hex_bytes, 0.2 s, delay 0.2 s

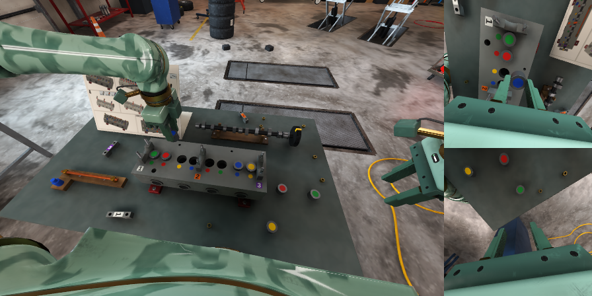R 373 313 120, -1 100 0, 47 1 88, 50. L -154 341 311, -1 100 0, 15 0 99, 32. Base. Camera 529, 0 80 59, 100 0 0

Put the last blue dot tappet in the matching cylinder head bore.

8008008008008008008C375678994F800800800CD1800800800
